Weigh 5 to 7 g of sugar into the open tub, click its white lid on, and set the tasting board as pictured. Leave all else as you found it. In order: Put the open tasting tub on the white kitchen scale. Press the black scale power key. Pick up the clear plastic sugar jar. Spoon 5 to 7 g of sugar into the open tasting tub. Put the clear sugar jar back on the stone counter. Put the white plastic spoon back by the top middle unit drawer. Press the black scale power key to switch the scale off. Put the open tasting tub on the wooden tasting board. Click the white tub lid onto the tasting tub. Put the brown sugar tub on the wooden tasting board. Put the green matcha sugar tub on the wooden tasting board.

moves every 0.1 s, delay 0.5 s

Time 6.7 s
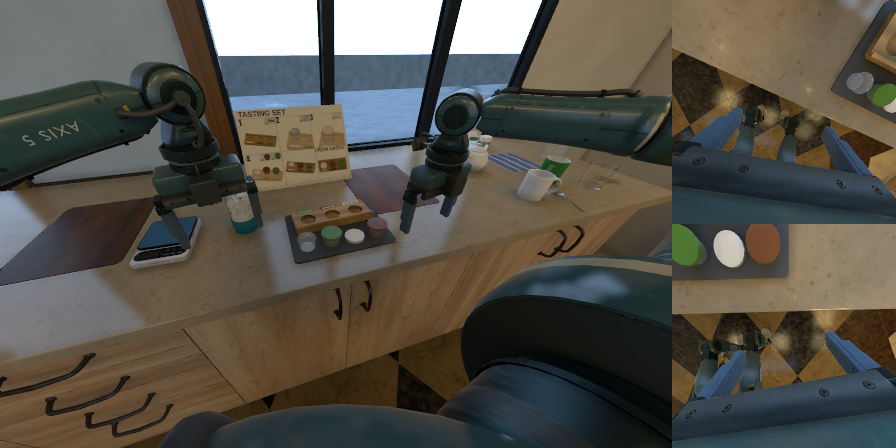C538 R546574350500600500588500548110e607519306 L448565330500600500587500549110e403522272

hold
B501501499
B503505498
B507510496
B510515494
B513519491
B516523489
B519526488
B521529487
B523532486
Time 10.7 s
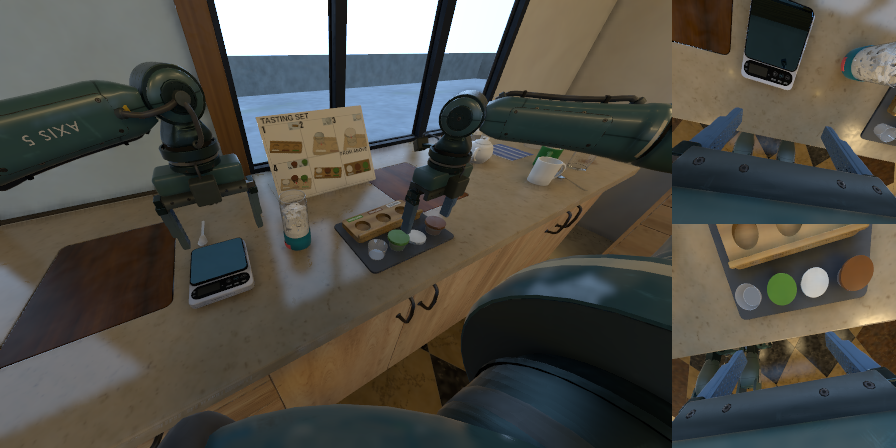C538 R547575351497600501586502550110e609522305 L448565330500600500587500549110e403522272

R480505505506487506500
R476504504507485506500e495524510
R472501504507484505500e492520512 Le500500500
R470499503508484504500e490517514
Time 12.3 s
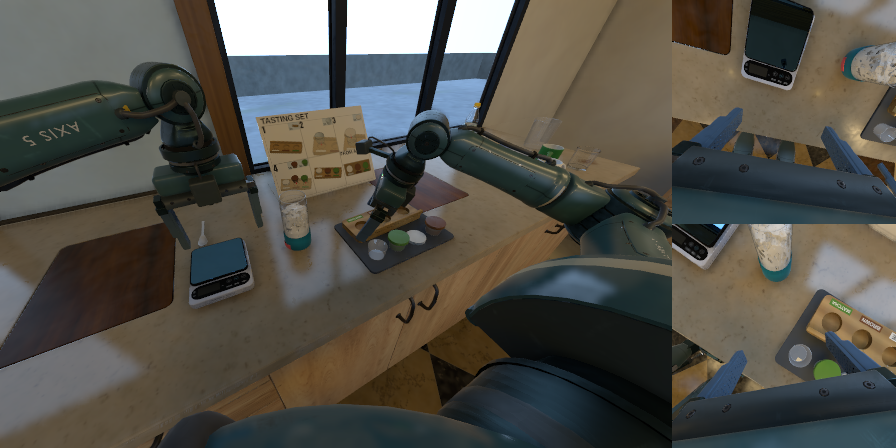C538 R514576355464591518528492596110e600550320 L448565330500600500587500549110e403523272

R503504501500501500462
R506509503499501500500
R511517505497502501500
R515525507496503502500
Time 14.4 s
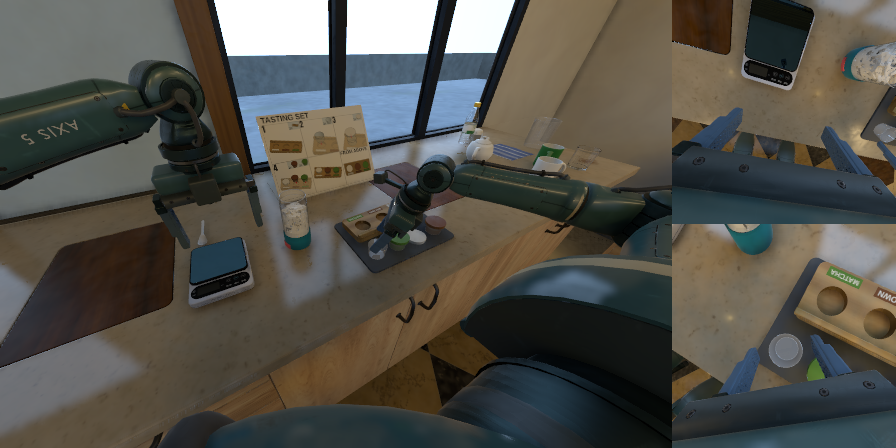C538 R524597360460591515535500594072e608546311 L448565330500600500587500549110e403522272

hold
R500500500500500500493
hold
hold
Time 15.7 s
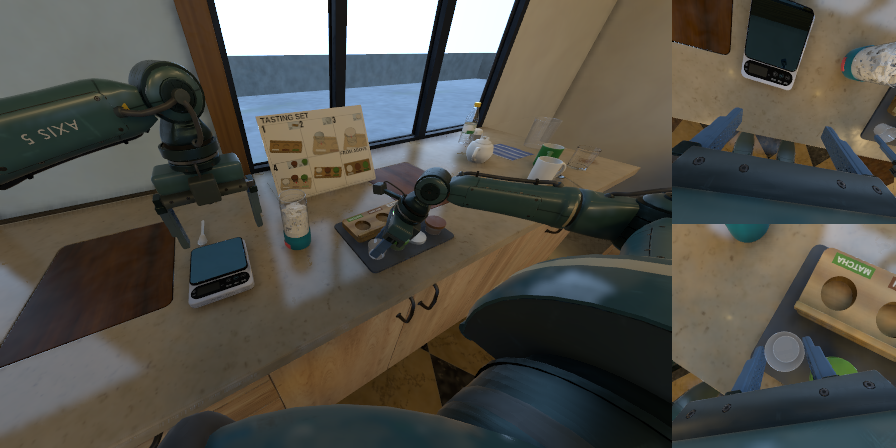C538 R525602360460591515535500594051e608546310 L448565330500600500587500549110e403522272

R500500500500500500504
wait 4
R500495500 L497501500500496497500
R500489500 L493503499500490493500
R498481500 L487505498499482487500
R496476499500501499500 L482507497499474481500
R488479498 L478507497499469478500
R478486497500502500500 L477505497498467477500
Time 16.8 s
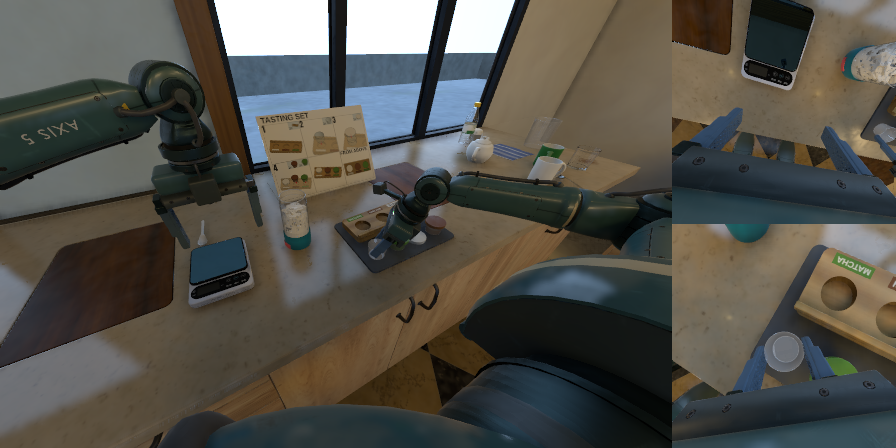C538 R525602360460591515535500594049e608546310 L448565330501600500587499550110e403522272

R470493497500503500500 L477502497496467476500
R464498495500503500500 L477500497495466475500e472519464
R462500494500503500500 L477498497495466475500
R462500494501504500500 L477496497494467475500
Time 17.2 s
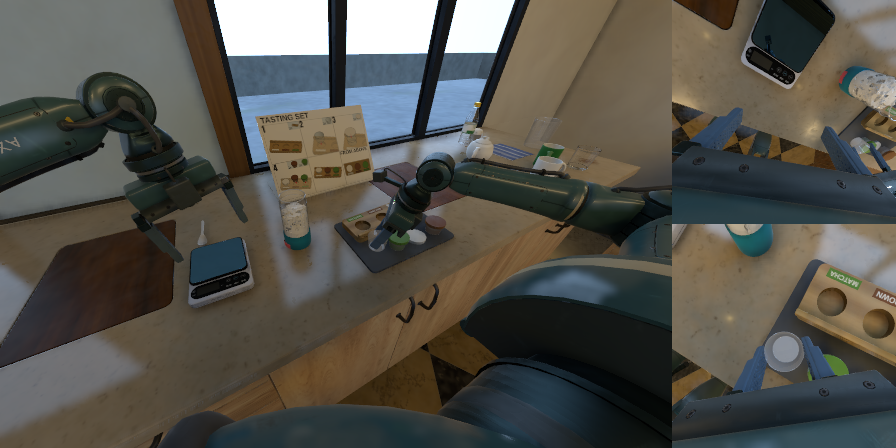C538 R523593360461591515536500593049e608546311 L442567329523597503565482574110e394528266

R462500495501504501500 L476495497493468475500
R462500495500503501500 L474493498493469475500
R463500494500503500500 L474490498493469474500
R463500494500504500500 L473489498492469473500
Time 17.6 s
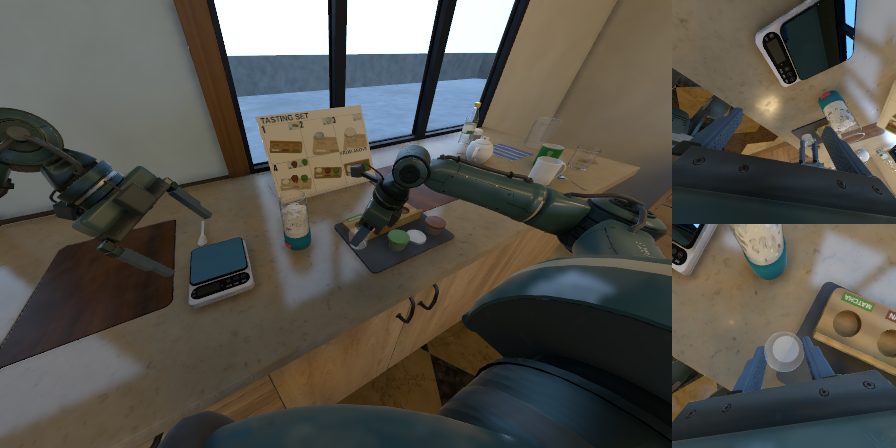C538 R507591357462591516540500592049e596556321 L430568328554581521503474596110e378540247

R462499495500504500500 L472488498492470472500
R462499495500503500500 L471488498492471471500
R463500494501503500500 L470487498493472470500e496501464
R463500494501503500500e463501509 L469486497493473469500
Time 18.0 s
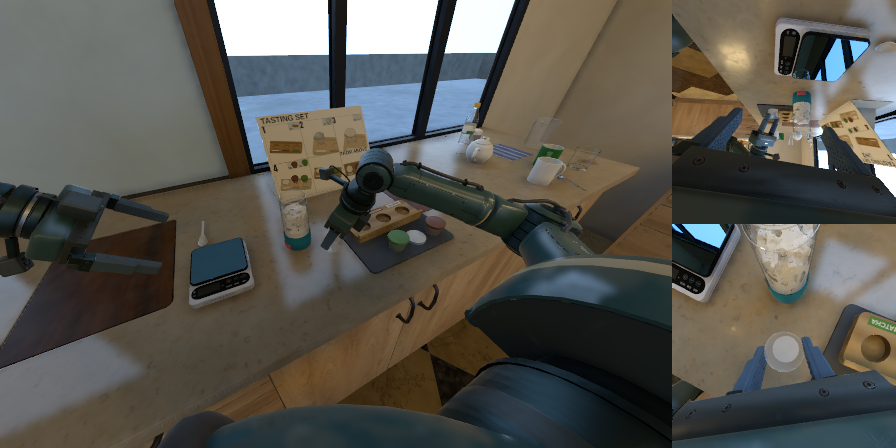C538 R491591355462591519545500589049e581563330 L419565327567560543450493586110e371547230

R463499494500503500500 L468486497493474469500
R462499495500503501500 L469487497493475468500
R462501494500503501500 L469488497494475467500
R463500494501504500500 L469488496494476467500
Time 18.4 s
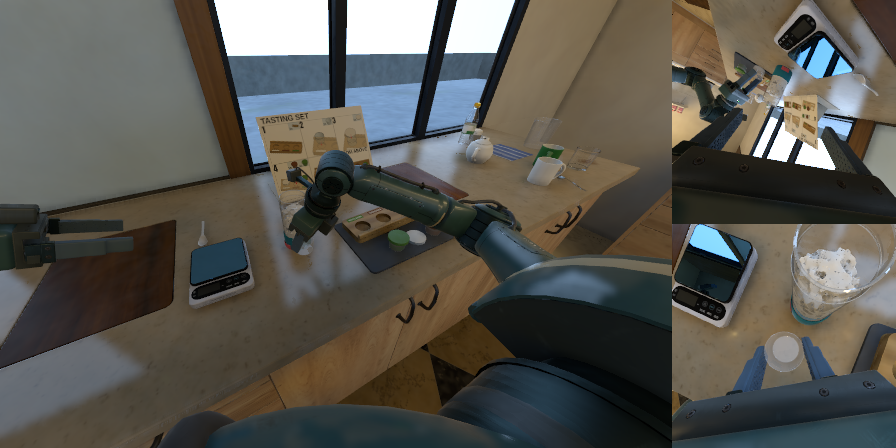C538 R474591353464591521549500587049e564567335 L406559326563537568423532555110e368549214

R463499494501504500500 L471490496495477466500
R463500495500503500500 L472492496495478465500
R463500495500503501500 L475495496495480464500
R463500494500503501500 L478496496496480464500
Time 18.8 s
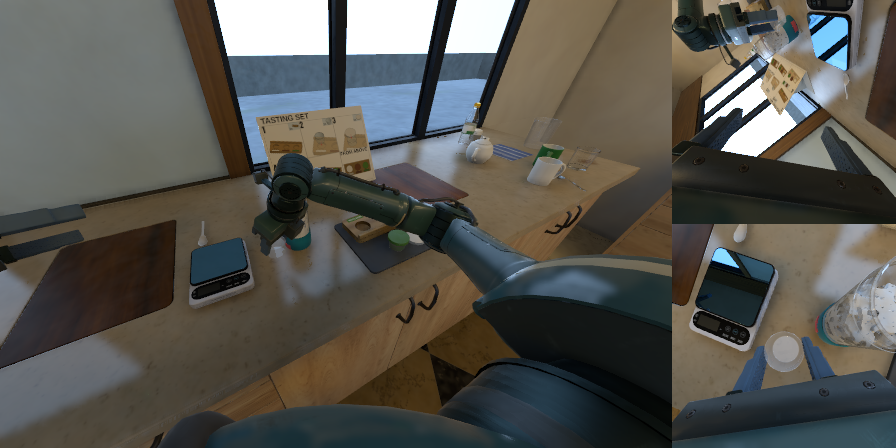C538 R458591350464591522554500584049e547567338 L392554324546518587434573520110e369548202

R465499494501503501500 L482499497496481465500
R467499495501503500500 L485501497496483466500
R470502496500503500500 L490506497495484465500
R473505496500503500500 L495511498494483463500
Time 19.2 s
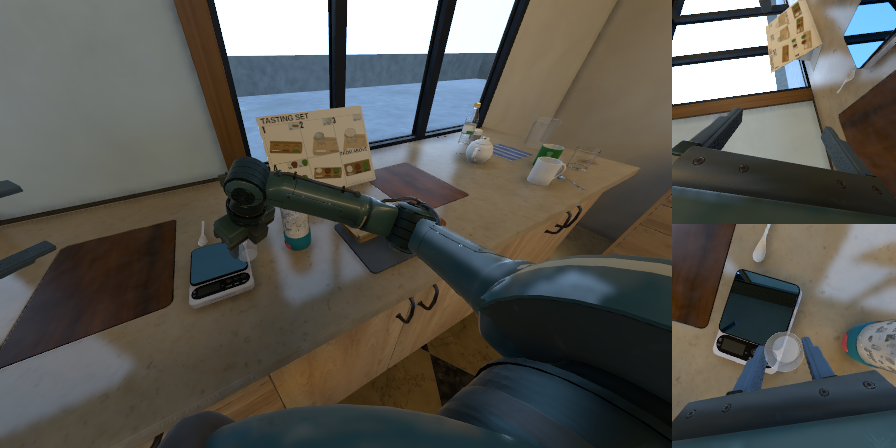C538 R441592348466591524558500581049e530566336 L380550322521507598478598498110e370546194

R483510497 L502515499492484462500
R493514499 L509518498491485463500
R499513500 L518522496490484463500
R500508500500500501526 L526525495488484463500
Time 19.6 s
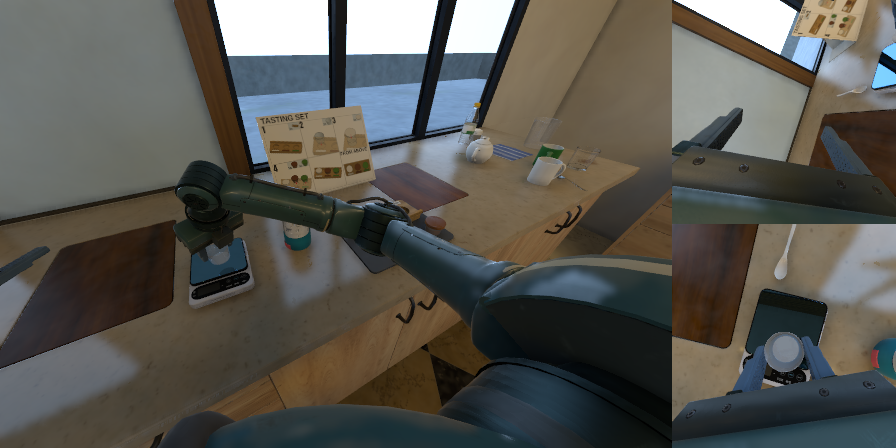C538 R426592346467591526562500578049e515564332 L373550321497508600533594493110e370538192

R501504500 L533528492485485465500
L540529488483487468500
L541528483482488473500
L539525481482489478500
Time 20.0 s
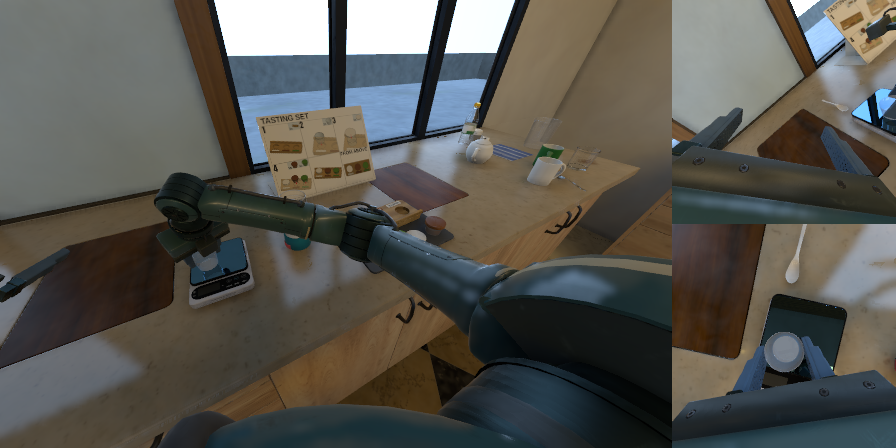C538 R421597345468591527563500577049e511565330 L377558320483526595580559498110e369534195

L530519484486492484500
L520512489491495490500
L510507494495498495500
hold
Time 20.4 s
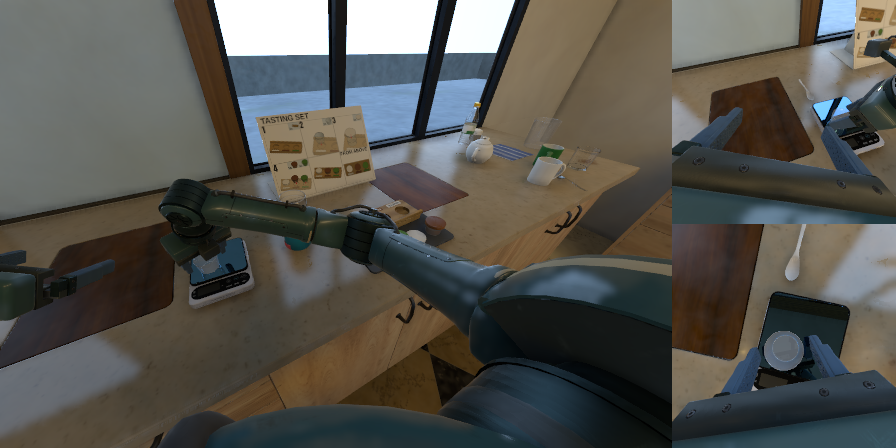C538 R422598345467591527563500577073e512566330 L391569316483553583598519507110e369532201

hold
R500493500e499492503
R503486500e500491504
R515484501e511496507
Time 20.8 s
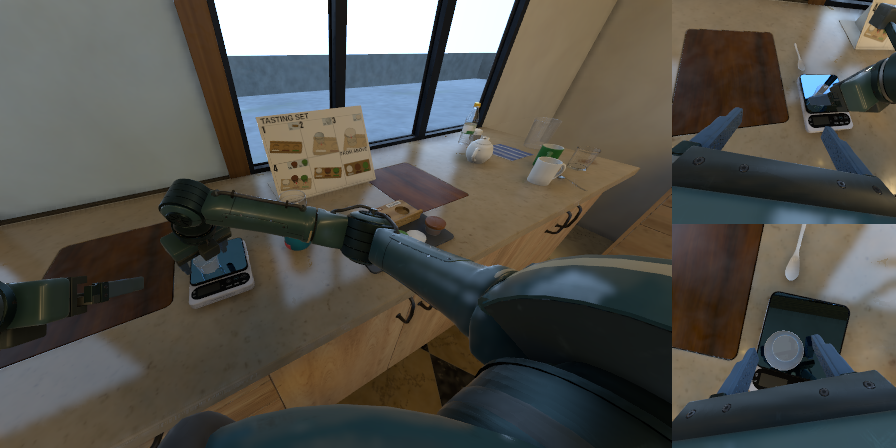C538 R422598345467591527563500577075e512566330 L402576310488570570599500517110e369529208

R529488501e524501511
R538494501e533504512
R538502500
R527513500
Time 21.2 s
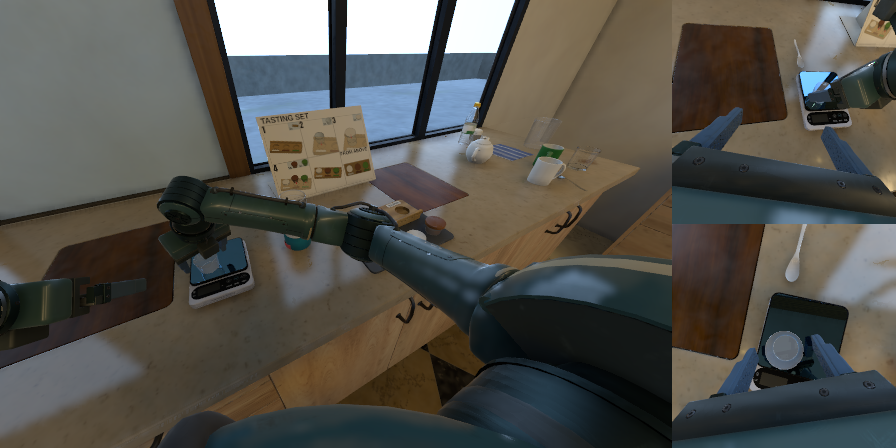C538 R422595345467590527563500577075e512564331 L403576309488571570599500516110e369529208

R515522500
R506522500
R502517500
R500509500
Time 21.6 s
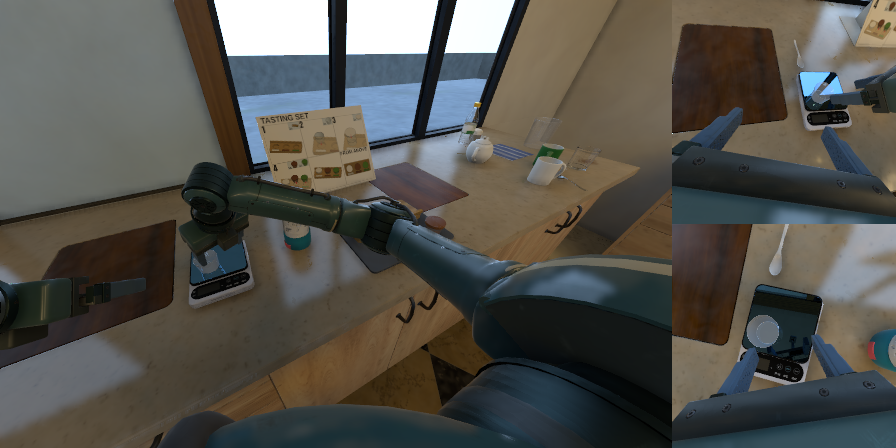C538 R435591345467590527563500577075e521565334 L402576309488571570599500516110e369529208

hold
hold
hold
hold
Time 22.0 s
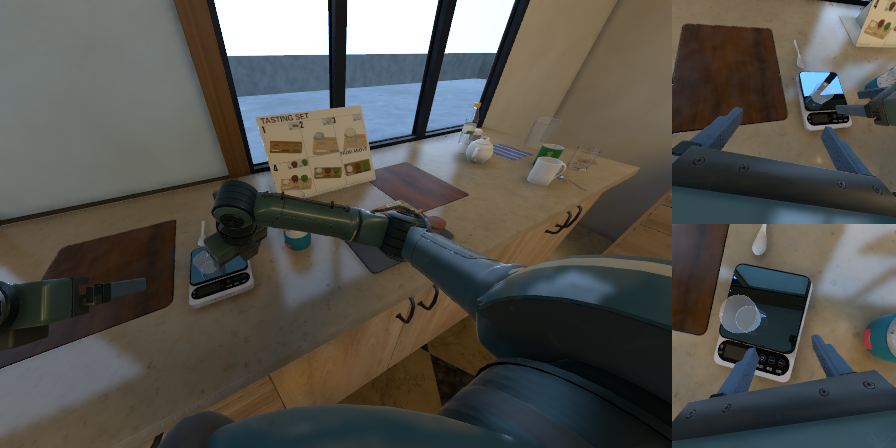C538 R441599345467590527563500577075e530570335 L402576309488571570599500516110e369529208

R502503500
R505506500
R504509501
R501509501
R500508500
R500505499
hold
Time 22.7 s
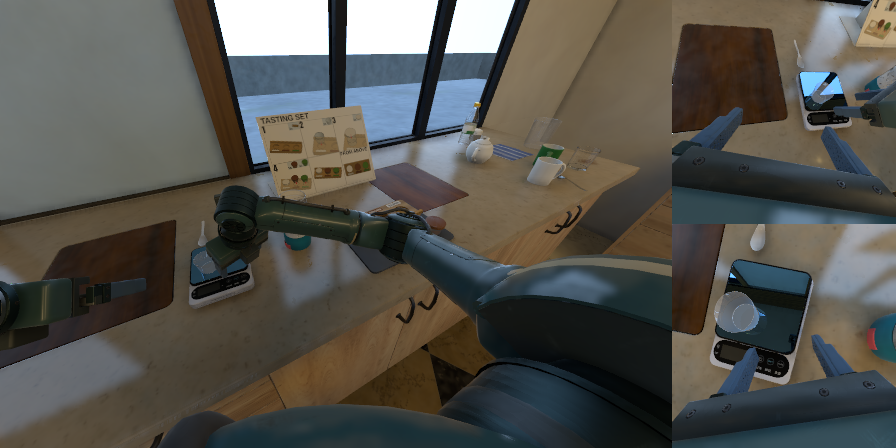C538 R442602345467591527563500577075e532572334 L403576309488571570599500516110e369529208

R500502500
R500497500
R500491500
R500486500
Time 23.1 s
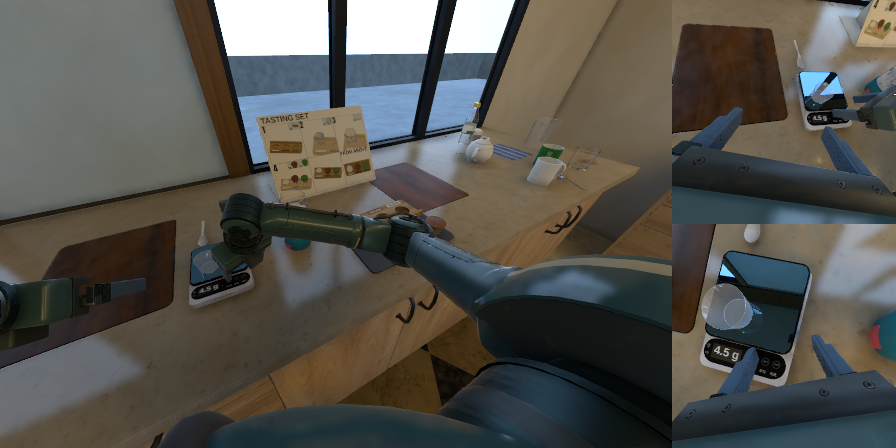C538 R442605346467590527563500577075e532573334 L403576309488571570599500516110e369529208

R500486499
R500492500
R500497500
hold
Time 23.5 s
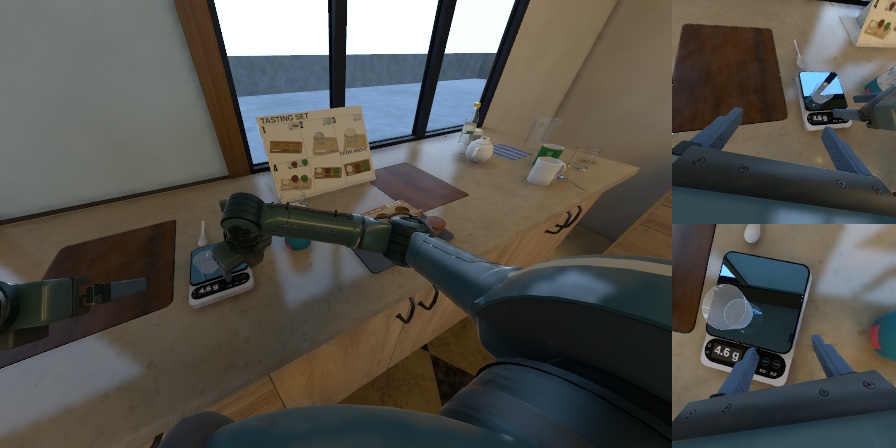C538 R442603346467591527563500577075e532572334 L403576309488571570599500516110e369529208

hold
R503492498
R508484496
R519481497
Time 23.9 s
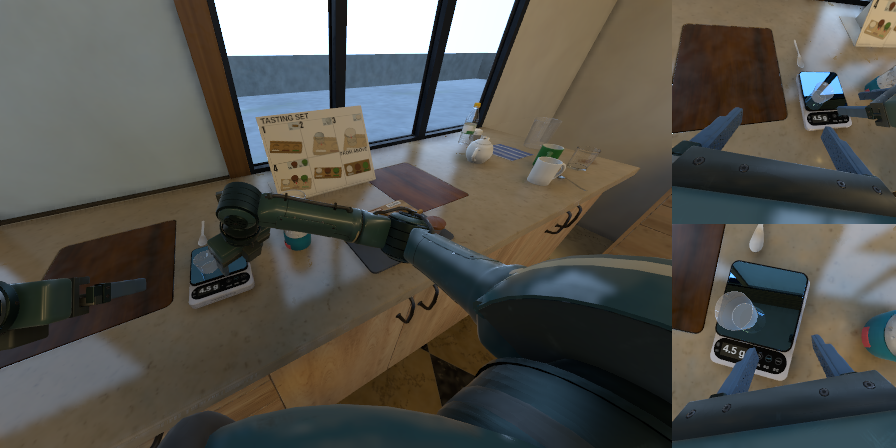C538 R442599346467591527563500577075e531571335 L403576309488571570599500516110e369529208

R531483501500500501500 L501500500
R542488506501500502500 L505501503
R549494510e551497502 L512501507502501500500
R551496512501500501500e555495499 L522502514504502500500
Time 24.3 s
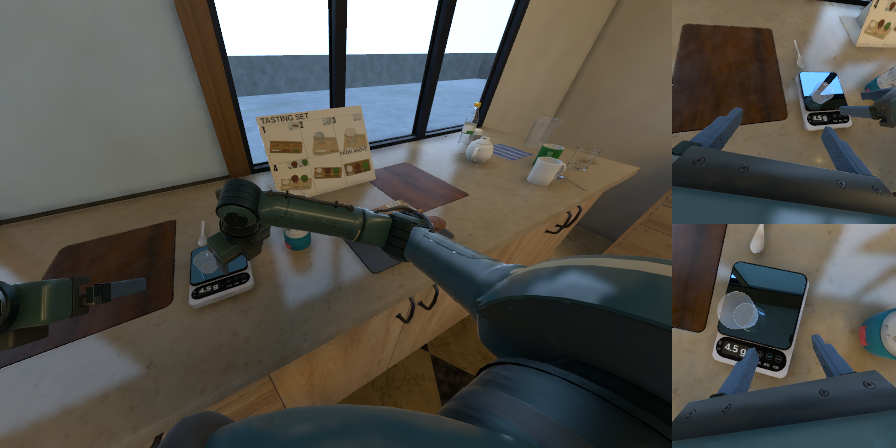C538 R444596345467590527563500577075e532569336 L403576309488571570599500516110e369529208

R551495512501500502500 L531502519506502500500
R552496512501500502500 L539503524507503501500
R552495512502500502500 L544503528508503501500e510504552
R552495512502500502500 L546504529509503501500e514506554
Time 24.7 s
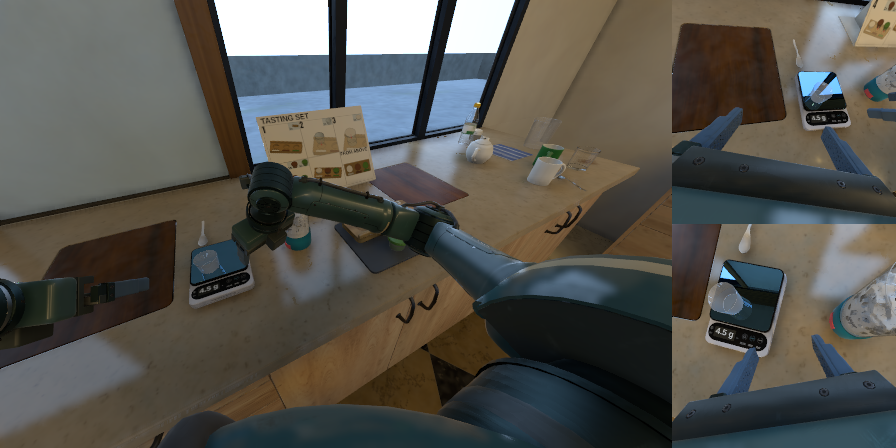C538 R458590346465589528563500577075e543569337 L404577310488570570599500516110e369529209

R552496512501500502500 L547504528509504501500e518509552
R552496512501500501500 L546504528509504500500e520512548
R552495513501500502500 L546504528509503500500e526514548
R551495514502500502500 L546504528509503501500e528515545
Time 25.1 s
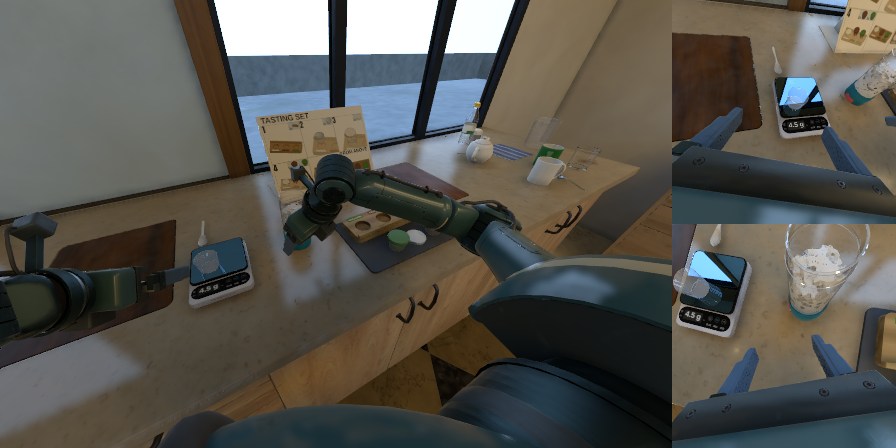C538 R481588351463588530563500578075e568566335 L419578320491563577599499512110e370529223

R550495516502500502493 L546503528509504501500e531516541
R548495520 L546503528509504500500e532516537
R548496524501500502493 L545504529508504501500
R547496526501500502500 L539508529507503501500
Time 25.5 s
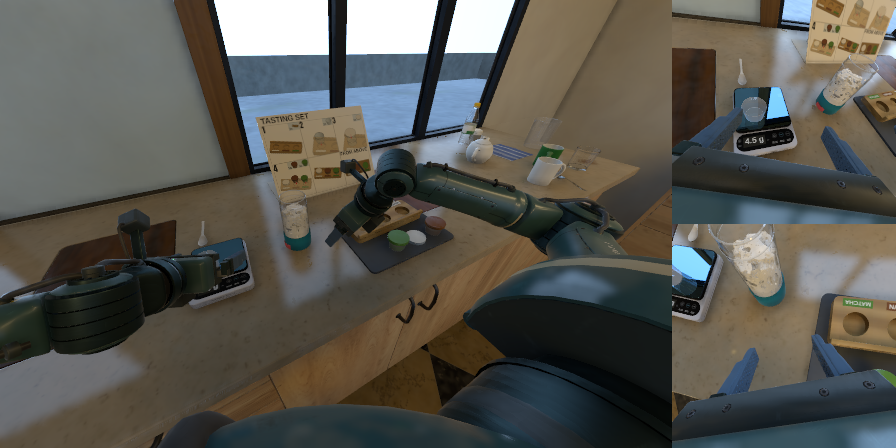C538 R504586356460586533563500578075e593558323 L439580332495552585600499507110e378533246

R546495527502500502493 L530511528506502500500e529515521
R545496527 L516513523
R545496527501500501494e504495490 L504513518501501501500
R545496527502500502500 L499509510
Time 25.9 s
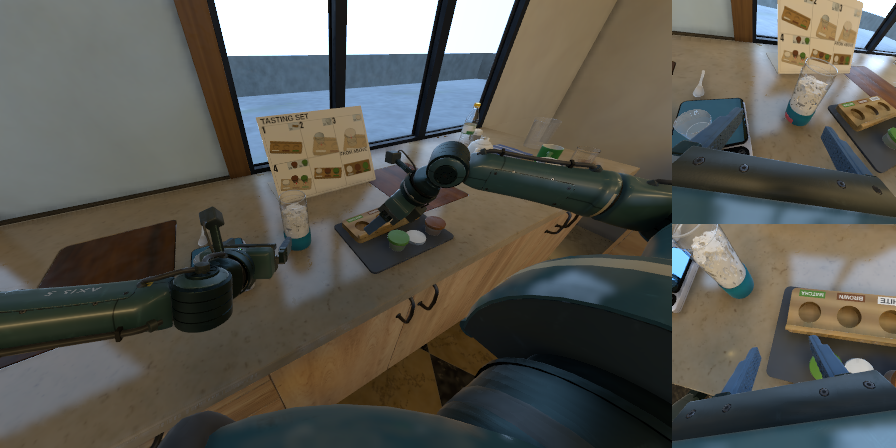C538 R525584364458584534563500578064e611541307 L460581345499541591600499502110e391540265

R545496528502500502500
R545496527502500501500
R543496527501500502500
R542496526501500502500
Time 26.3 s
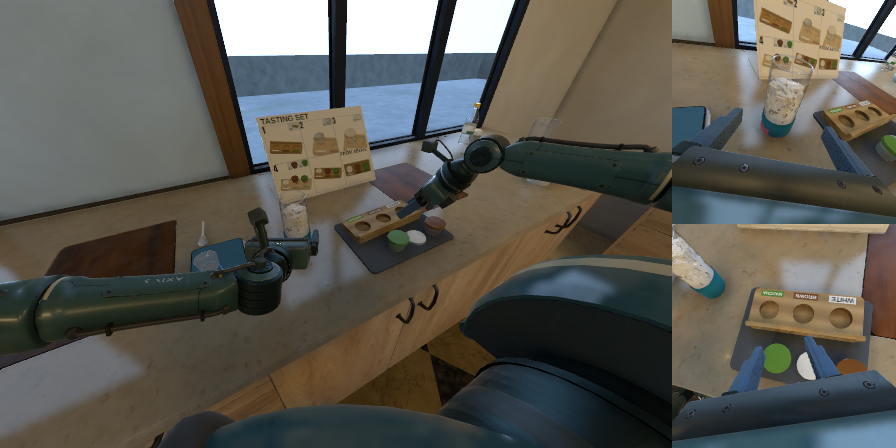C538 R545581376455582537563500577052e615530297 L471586356501534594600499500110e404547275

R539496524502500501500
R530497518
R518498511
R508499505500500500500
